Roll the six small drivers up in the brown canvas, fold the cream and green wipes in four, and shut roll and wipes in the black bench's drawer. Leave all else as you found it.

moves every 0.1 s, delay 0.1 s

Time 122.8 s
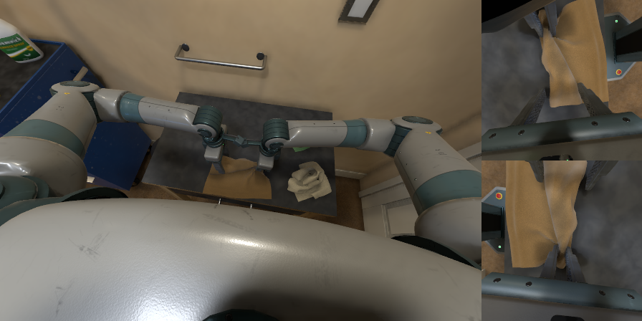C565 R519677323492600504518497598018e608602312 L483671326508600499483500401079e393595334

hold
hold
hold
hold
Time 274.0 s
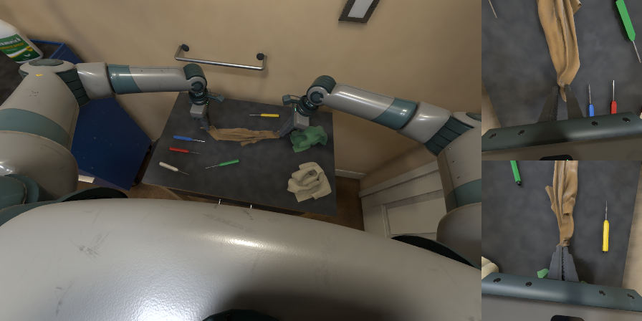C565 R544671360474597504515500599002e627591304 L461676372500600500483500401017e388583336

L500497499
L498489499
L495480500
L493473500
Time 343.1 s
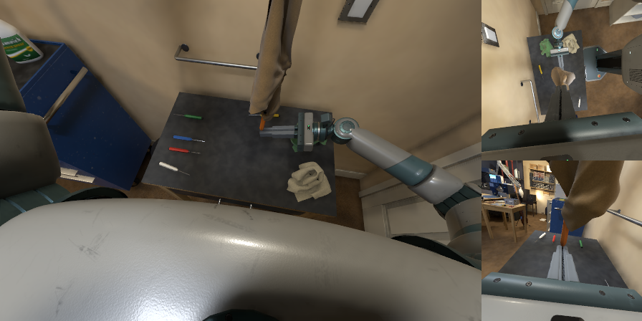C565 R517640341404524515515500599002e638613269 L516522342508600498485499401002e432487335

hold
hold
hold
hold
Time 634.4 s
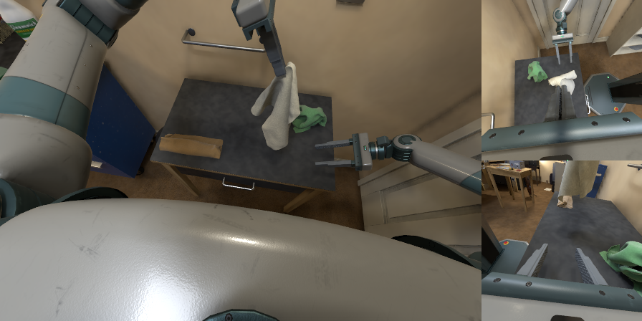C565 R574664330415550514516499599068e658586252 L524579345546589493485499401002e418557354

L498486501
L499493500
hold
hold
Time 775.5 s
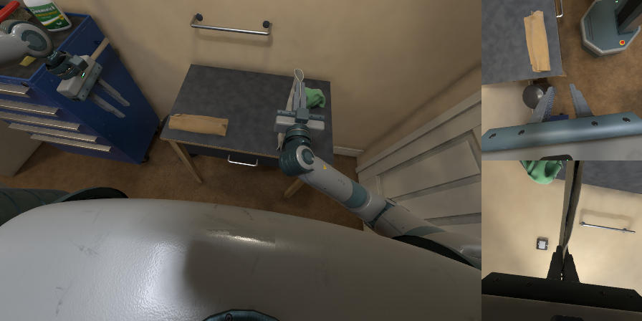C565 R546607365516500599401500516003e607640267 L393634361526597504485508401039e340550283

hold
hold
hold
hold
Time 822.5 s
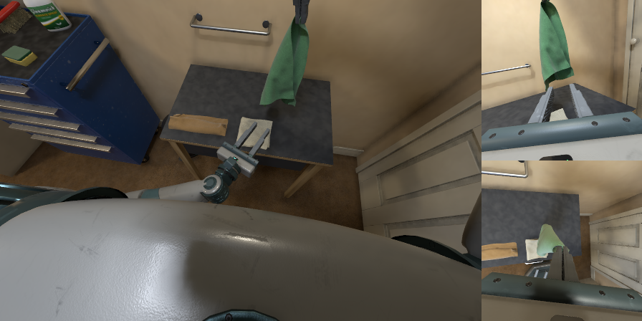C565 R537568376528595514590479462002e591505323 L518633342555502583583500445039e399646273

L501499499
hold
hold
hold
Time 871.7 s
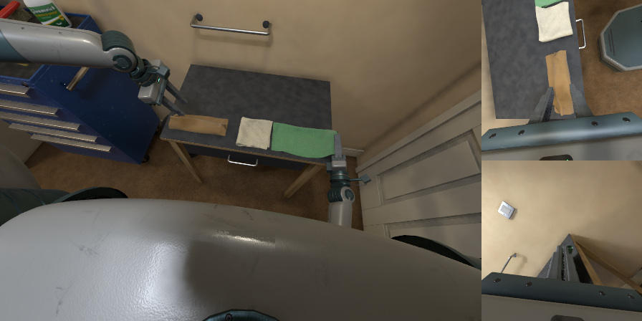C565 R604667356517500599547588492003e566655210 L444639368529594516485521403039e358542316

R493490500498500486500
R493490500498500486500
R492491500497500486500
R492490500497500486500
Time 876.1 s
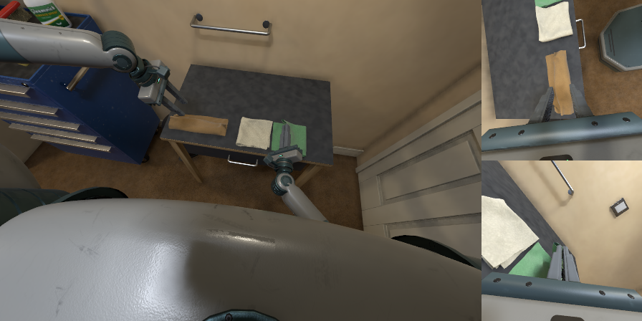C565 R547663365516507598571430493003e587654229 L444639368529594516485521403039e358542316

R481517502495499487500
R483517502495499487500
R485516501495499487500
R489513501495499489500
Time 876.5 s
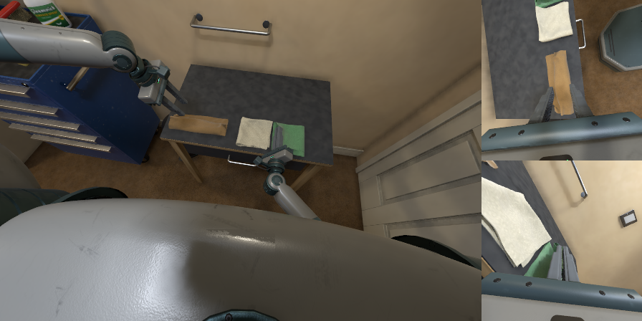C565 R541669366517510598557418499003e582656233 L444639368529594516485521403039e358542316

R492509500496499492500
hold
R498502499
hold
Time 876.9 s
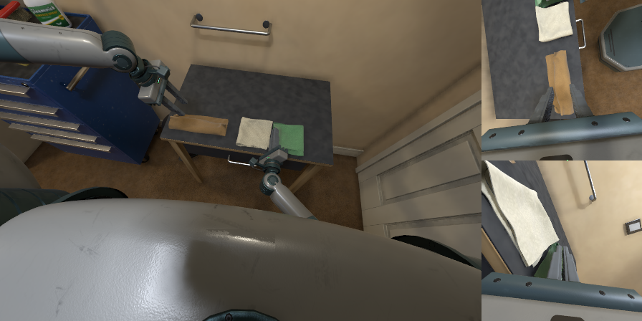C565 R538672366517512598551414502003e580656234 L444639368529594516485521403039e358542316

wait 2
R502498499500500501515
R502497499501500501513
R503495499501500502500
R502495499501500503500
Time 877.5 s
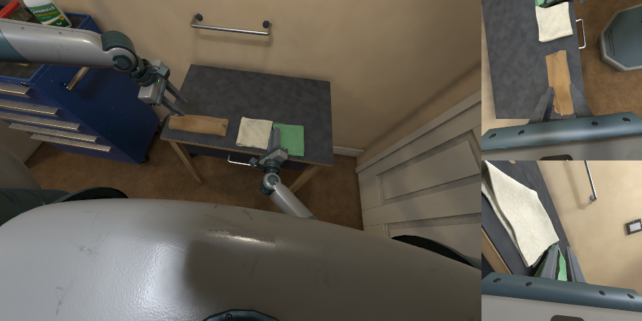C565 R538672366517512598552415502016e580656234 L444639368529594516485521403039e358542316

R502496499501501505500
R500498499501501506500
R499499499501501508500
R498499499502501510500
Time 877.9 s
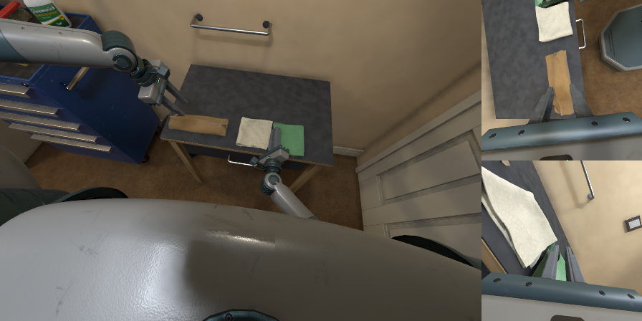C565 R539671366517512598556417501016e580656233 L444639368529594516485521403039e358542316

R497499500502501512500
R497499500503502513500
R497499500502502513500
R495498500502502513500
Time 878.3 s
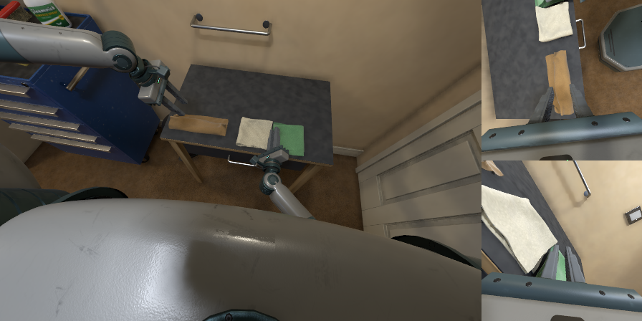C565 R538671366517512598567426498016e577656232 L444639368529594516485521403039e358542316

R490494501502502513500
R484491501503502514503
R483489501503501512500
R485490501502500509500
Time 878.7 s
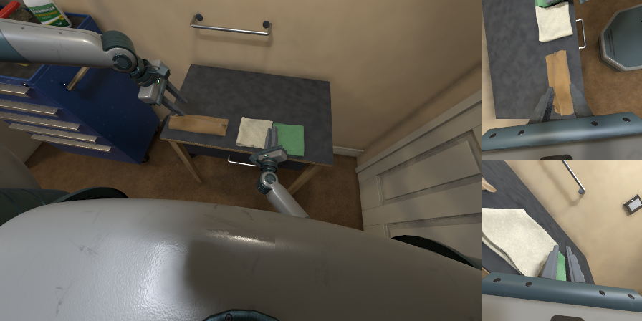C565 R534669367517512598578438494019e572657233 L444639368529594516485521403039e358542316

R494491500501496506500
R503492500501492504504
R513492499502486502500
R518491498503481502500
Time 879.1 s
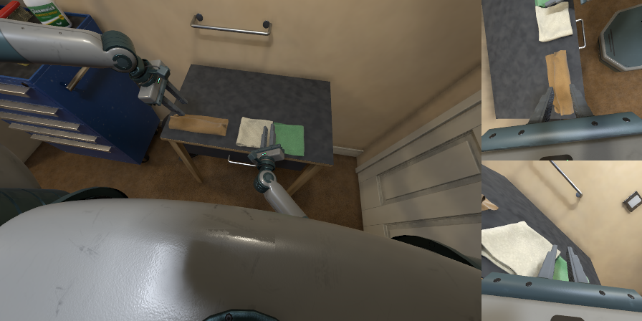C565 R532666367511512599583444498023e578656232 L445639368529594516485521403039e358542316

R520489498504478502500
R520488497504477503505
R520488496504476503500e563476499
R520488496503477502503e553477496
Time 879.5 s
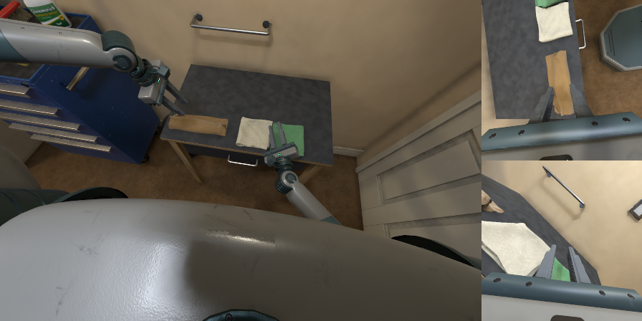C565 R538663367486508599582446516028e601650232 L444639368529594516485521403039e358542316

R520488496503477502500e536483491 L503501497499500500500
R518488496503478502503 L506503495
R520491494503478501500e485507477 L509505492499500499500
R523492492502478499500e481509482 L512507490498500499500
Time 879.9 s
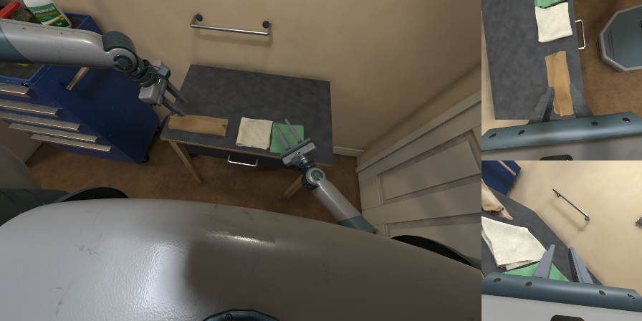C565 R544659366463504593578447533034e609646230 L445640367529594516485521403039e358542317

R527491490502478497500e498501494 L514509488498500499500
R530491489502479494500 L516510488498501499500
R532491489501480490500 L517511487498501499500
R534492489501481487500 L517510487498501498500
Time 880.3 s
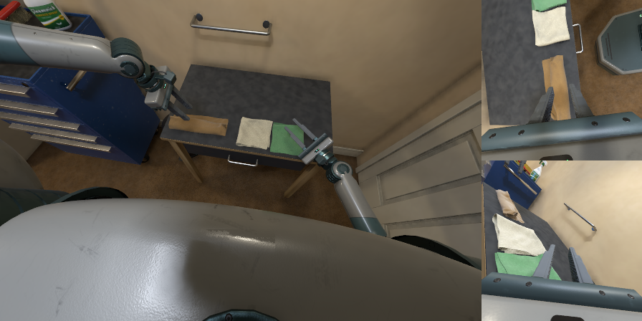C565 R554657364439504579563443552034e612644227 L450643364530594513485518403039e361544321

R534494489500482485500 L516510487498500498500
R532495490500483484500 L515510487498500498500
R527495491501484483500 L516511486497500499500
R522497492501485482503e536470522 L516510487
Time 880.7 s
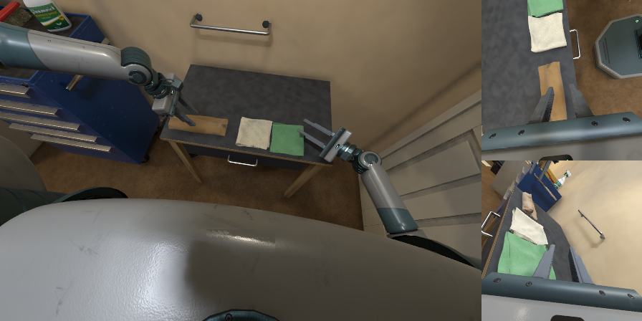C565 R564655360426516565541433562034e626635233 L455647360532594511485516402039e363546323

R515499494501485482500e532471523 L516510487498500499500
R510500495502486481500 L516510487498500498500
R505501496502486481500 L516510487498501498500
R503501497502486481500 L515510487498501498500
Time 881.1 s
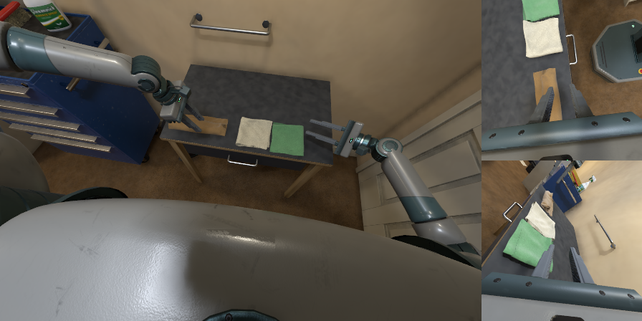C565 R569654359421529554518427566037e634627238 L460650356533594508485514402039e366548326

R502501498502487481500 L515510487498501498500
R503501498502487481503 L515511487497500498500
R503501497502487481500 L515511487
R503501497502486481500 L516510487498500499500
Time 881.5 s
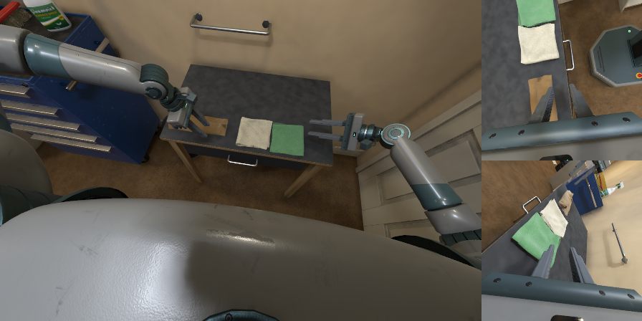C565 R570655358422547541488424564040e641619247 L466655351535594505485511402039e370552329

R503501497502486480500 L516510487498501499500
R504501498502487480500 L515510487498501498500e514509510
R505500498502487481500 L515511487497500498500e513508510
R504500498502487481500 L515511487
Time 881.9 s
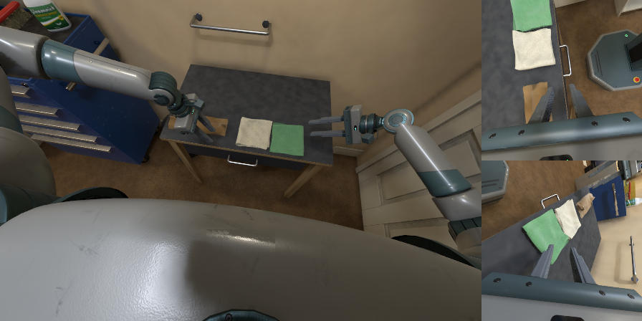C565 R571656357428562532464428559040e642615254 L471658348536593503484509402039e373555332

R504500498502487481500 L515510487498500498500
R505500499502487481503 L516510487498501498500
R505500499502487481500 L515510487498500498500
R505500499502487481500 L515510487498500499500
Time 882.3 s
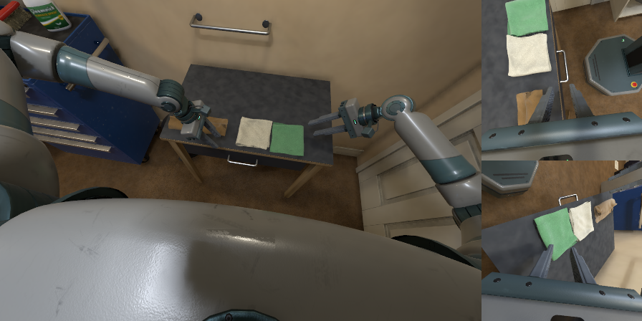C565 R573656357439576523440437550043e643610261 L476662344538593500484507401039e376558335

R505500499502486480500 L515511487497500499500
R506500499502486480500 L516511487
R506499499502487481500 L515511487498500498500
R506499499502487481500 L515510487498501498500
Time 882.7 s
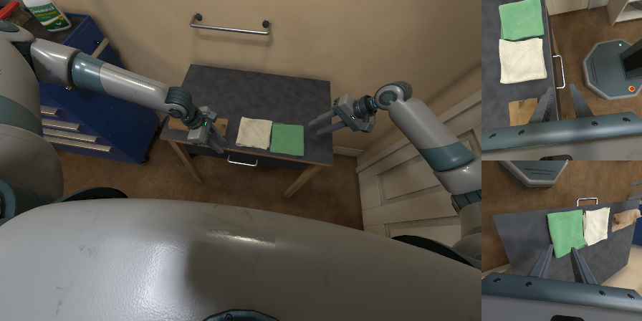C565 R574657357455588517421452537043e643606269 L481665340539592497484504401039e380562337

R506498499502487481500 L515510487498501498500
R506498500502487481500 L516510487498501498500
R505498501502489483500 L514509488498500499500
R504498501501491486500 L510507491498500499500
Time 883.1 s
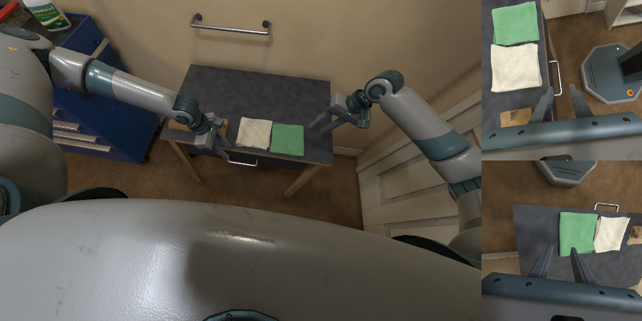C565 R577657357475596514406473521043e640603278 L487670335541591494483501401039e385568339

R503498500501494491500 L507504494
hold
hold
hold
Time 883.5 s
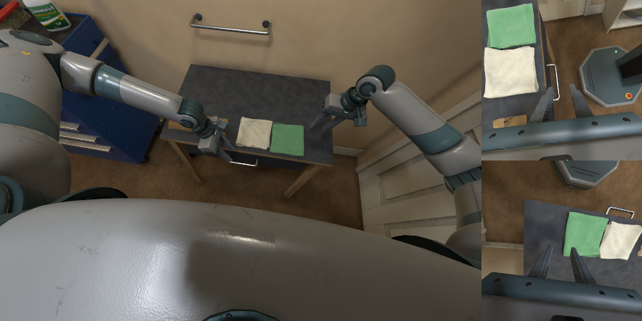C565 R578656357484598513403482514043e640602281 L489671333541591493483500401039e387570340

hold
hold
R499499499 L499499499
hold
L499499499
R499499499 L499499499
R499499499
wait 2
L502508499504500499497
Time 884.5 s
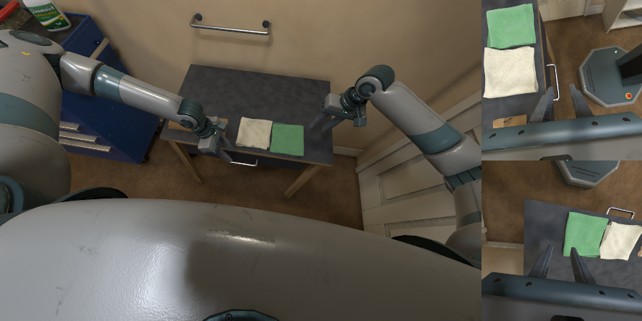C565 R578656357484598513403482514043e639602281 L489671333542591493483500401039e386570339

L505517499509500499492
L508528498514500498500
L511536499519500497487
L513540499521500496500
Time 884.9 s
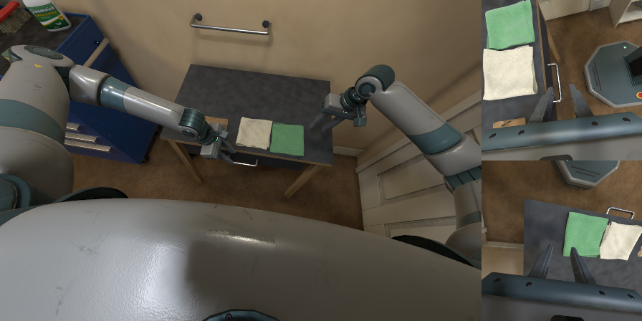C565 R578656357484598513403482514043e639602281 L491678333543590502483511402039e386576338

L515542500521499496486
L516539503516499496500e511551480
L517536505510499497500
L515529506
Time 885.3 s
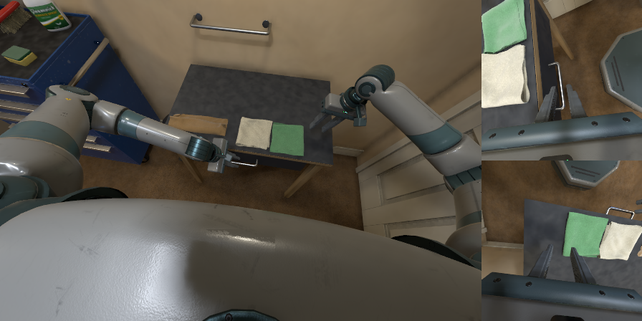C565 R578656357484598513403482514043e639602281 L496692334546586521484531406025e388597330

L511521504
L506511503501500500500
hold
L501501500501500500500
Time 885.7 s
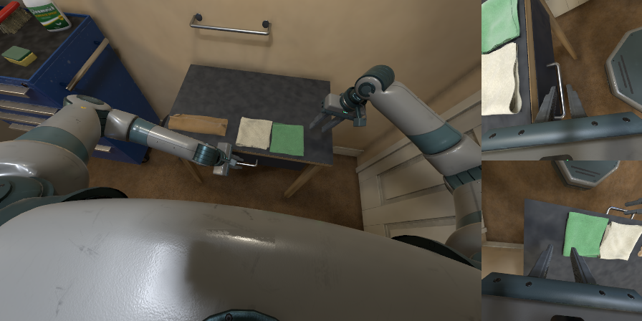C565 R578656357484598513403482514043e639602281 L500699336547585523484534407025e393603329

hold
hold
hold
L502504500
L505509502
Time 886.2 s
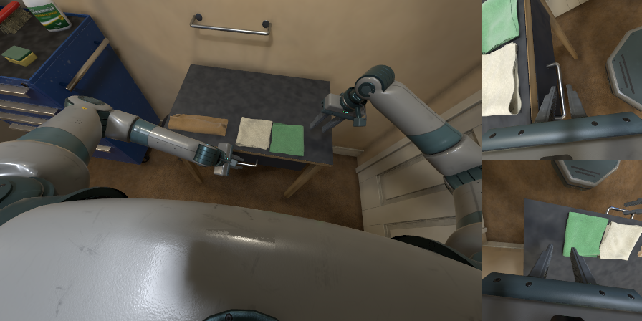C565 R578656357484598513403482514043e639602281 L500699336547585524484534407025e393604329

L507513503
L508514503
L508514503
L507513503
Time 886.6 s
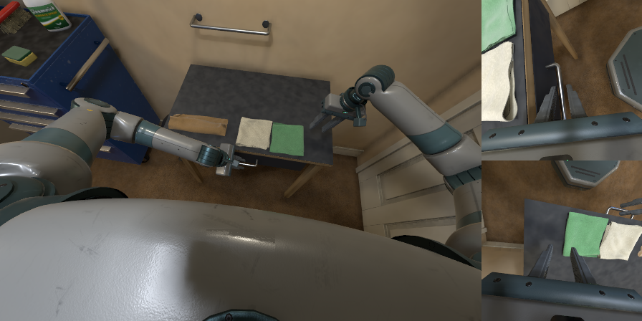C565 R578656357484598513403482514043e639602281 L502704337547585524484534407025e397607329

L505509502
hold
hold
L500500499500500500487
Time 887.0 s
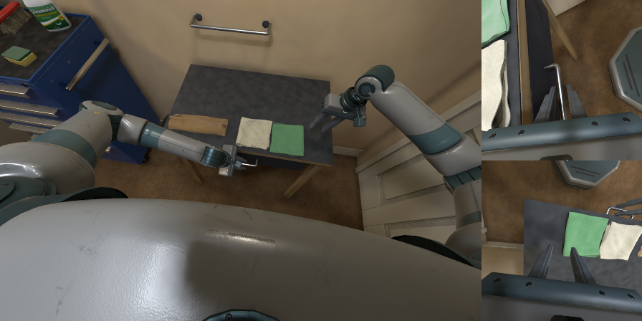C565 R578656357484598513403482514043e639602281 L504707338547585524484534407025e398609329

hold
hold
hold
L499500498500500500487
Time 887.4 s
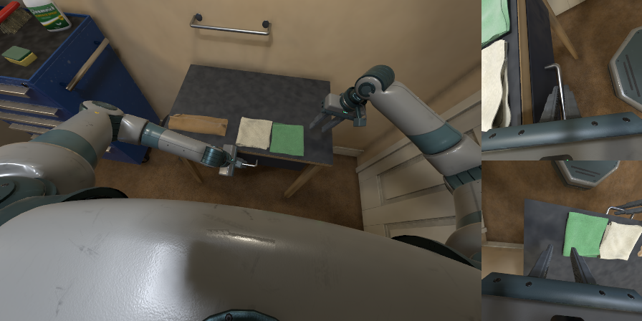C565 R578656357484598513403482514043e639602281 L504707338547585524485535407013e398609329

hold
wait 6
L499500496
L498500492
L497500486
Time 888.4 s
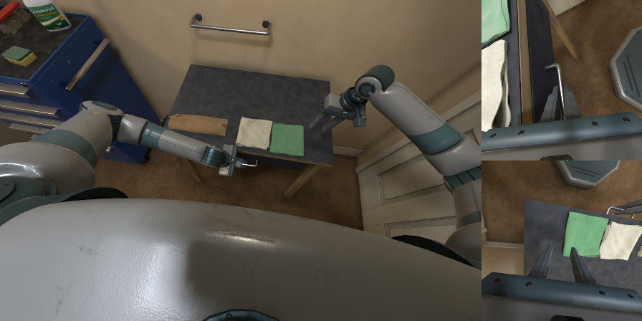C565 R578656357484598513403482514043e639602281 L504707338547585524485535407012e398609328

L496500480
L495500477
L495500475
L495500475
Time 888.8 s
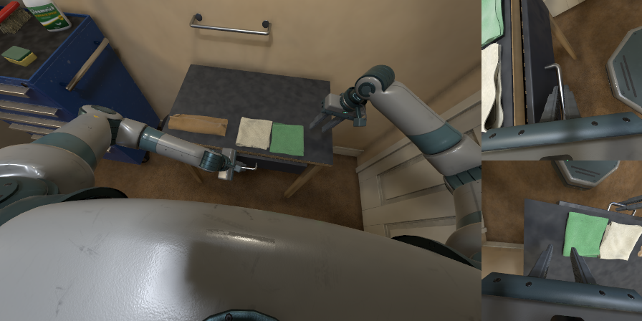C565 R578656357484598513403482514043e639602281 L503707332547585524485535408012e396612325

L495500474
L495500474
L495500474
L495500474
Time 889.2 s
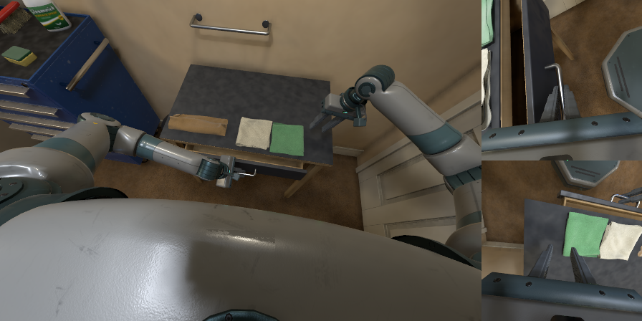C565 R578656357484598513403482514043e639602281 L502707324547585525485535408012e394615321

L495500474
L495500475
L495500475
L495500475
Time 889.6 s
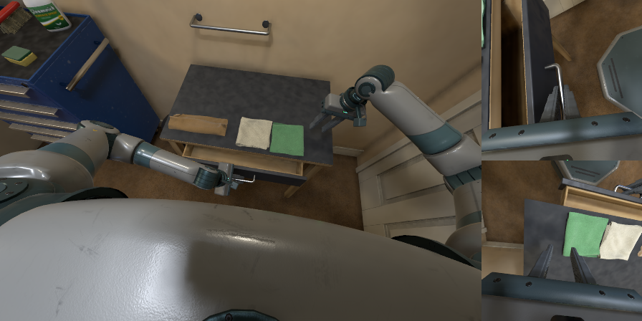C565 R578656357484598513403482514043e639602281 L500707316547585525485535408012e392618317

L495500474
L495500474
L495500474
L496500474
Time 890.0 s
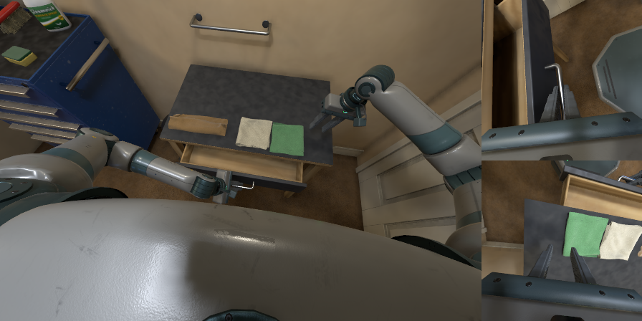C565 R578656357484598513403482514043e639602281 L499707308547585525485535408012e390621312

L496500474
L496500474
L496500474
L496500474
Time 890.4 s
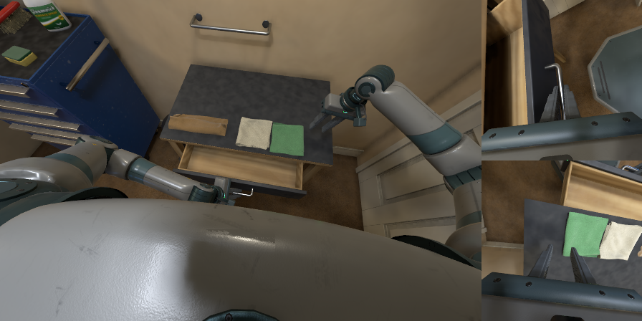C565 R578656357484598513403482514043e639602281 L498707300547585525485535408012e389624307

L496500474
L496500475
L496500474
L496500477
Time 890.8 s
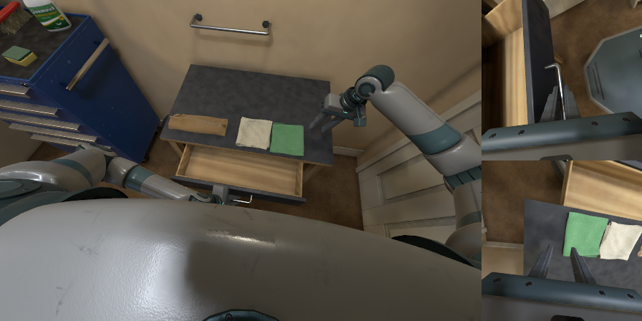C565 R578656357484598513403482514043e639602281 L496707293547585525485535408012e388626304

L497500480
L498500486
hold
hold
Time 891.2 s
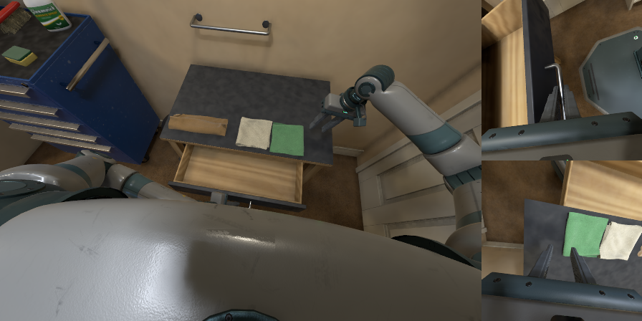C565 R578656357484598513403482514043e639602281 L495707287547585524485535408012e387629300

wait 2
L500500496
L500500494
L499500492
L499500492
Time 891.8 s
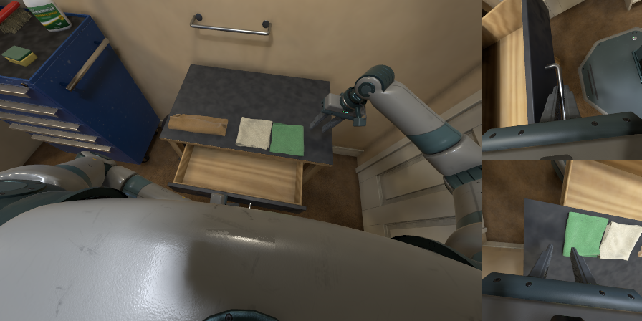C565 R578656357484598513403482514043e639602281 L495707286547585524485535408012e387629298

L499500491
L499500491
L499500491
L499500491
